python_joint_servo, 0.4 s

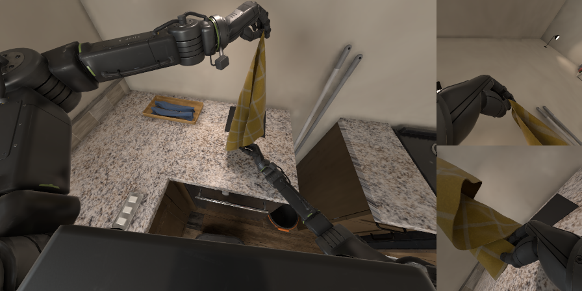R joints 13 25 -39 72 -2 31 125, 530 -64 1041, 18 97 15, 98 -18 0, 6, tips 13 30 104, 18 48 105, 3 49 105, -10 48 102, -23 49 92. L joints 100 35 -89 102 11 -11 88, 577 -65 1463, 47 -70 -54, -30 45 -84, 0, tips 11 -49 97, 18 -43 104, 2 -44 104, -10 -41 102, -23 -43 92. Torso joints 943. Base. Head 6 54. Camera 127 7 1603, 58 6 -81, 10 -100 0
right.servo_j([0.229, 0.428, -0.681, 1.264, -0.037, 0.539, 2.174])
right.gripper.move(0.006)
right.move_thumb(0.013, 0.030, 0.104)
right.move_index(0.018, 0.048, 0.105)
right.move_middle(0.003, 0.049, 0.105)
right.move_ring(-0.010, 0.048, 0.102)
right.move_little(-0.023, 0.049, 0.092)
left.servo_j([1.748, 0.616, -1.558, 1.778, 0.189, -0.186, 1.534])
left.gripper.move(0.000)
left.move_thumb(0.011, -0.049, 0.097)
left.move_index(0.018, -0.043, 0.104)
left.move_middle(0.002, -0.044, 0.104)
left.move_ring(-0.010, -0.041, 0.102)
left.move_little(-0.023, -0.043, 0.092)
torso.move(0.943)
base.move(0.000, 0.000, 0.000)
head.move(0.100, 0.948)

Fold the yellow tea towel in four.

right.servo_j([0.233, 0.439, -0.687, 1.277, -0.042, 0.520, 2.177])
right.gripper.move(0.000)
right.move_thumb(0.013, 0.037, 0.105)
right.move_index(0.018, 0.039, 0.105)
right.move_middle(0.003, 0.041, 0.105)
right.move_ring(-0.010, 0.040, 0.102)
right.move_little(-0.023, 0.041, 0.092)
left.servo_j([1.749, 0.617, -1.559, 1.778, 0.189, -0.187, 1.535])
left.move_thumb(0.017, -0.063, 0.088)
left.move_index(0.017, -0.029, 0.096)
left.move_middle(0.004, -0.037, 0.100)
